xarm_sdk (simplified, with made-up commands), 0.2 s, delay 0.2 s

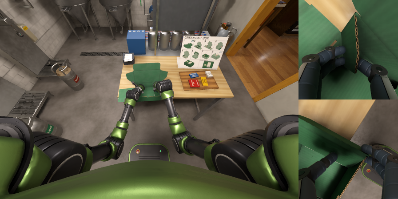R 564 -91 70, 14 -16 -98, -80 -60 -1, 46, tips 0 -30 144, 12 32 146, -12 35 146. L 643 88 24, 57 12 -81, 58 -76 30, 0, tips 0 3 144, 12 -13 145, -12 -12 143. Base. Camera 97 0 782, 50 0 -87, -1 -100 0
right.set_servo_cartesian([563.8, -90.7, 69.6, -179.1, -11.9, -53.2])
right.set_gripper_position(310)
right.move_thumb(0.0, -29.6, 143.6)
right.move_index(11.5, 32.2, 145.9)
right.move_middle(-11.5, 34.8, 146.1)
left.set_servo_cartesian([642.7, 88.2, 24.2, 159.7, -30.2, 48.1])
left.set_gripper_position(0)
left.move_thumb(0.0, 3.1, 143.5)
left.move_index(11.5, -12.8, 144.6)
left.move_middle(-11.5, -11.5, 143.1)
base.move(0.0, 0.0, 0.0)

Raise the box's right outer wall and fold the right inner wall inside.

right.set_servo_cartesian([597.0, -85.6, 50.6, -184.0, -22.4, -24.0])
right.set_gripper_position(41)
right.move_thumb(0.0, -5.4, 137.2)
right.move_index(11.5, 8.0, 140.4)
right.move_middle(-11.5, 8.5, 141.2)
left.set_servo_cartesian([641.4, 88.1, 16.8, 159.8, -30.0, 47.9])
left.move_thumb(0.0, -17.8, 130.1)
left.move_index(11.5, -3.7, 141.4)
left.move_middle(-11.5, 1.2, 140.0)
